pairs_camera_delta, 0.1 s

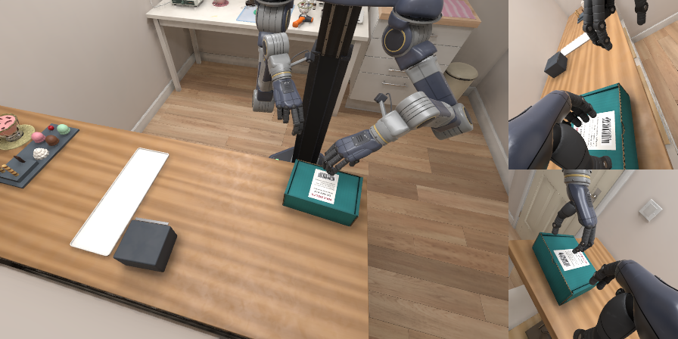R 121 -146 774, 7 74 67, 25 63 -73, 70, tips 15 4 124, 24 89 126, 6 89 125, -10 41 66, -21 39 60. L 259 -18 725, -2 60 80, 100 -6 7, 62, tips 15 -9 124, 21 -85 125, 4 -86 125, -12 -84 122, -27 -85 110. Base. Camera 712, -1 -59 -81

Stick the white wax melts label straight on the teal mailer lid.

R: position x=+1 y=+0 z=+0 rotation rx=-0.1 ry=+0.0 rz=+0.0 grip=-1 thumb thumb_x=+0 thumb_y=+0 thumb_z=+0 index index_x=+0 index_y=+0 index_z=+0 middle middle_x=+0 middle_y=+0 middle_z=+0 little little_x=+0 little_y=+0 little_z=+0 | L: position x=+38 y=-13 z=-6 rotation rx=-0.8 ry=-6.1 rz=-4.8 grip=-1 thumb thumb_x=+0 thumb_y=-1 thumb_z=+0 index index_x=+0 index_y=+1 index_z=+0 middle middle_x=+0 middle_y=+1 middle_z=+0 ring ring_x=+0 ring_y=+0 ring_z=+0 little little_x=+0 little_y=-2 little_z=+0 | base forward=+0 left=+0 turn_left=+0.0
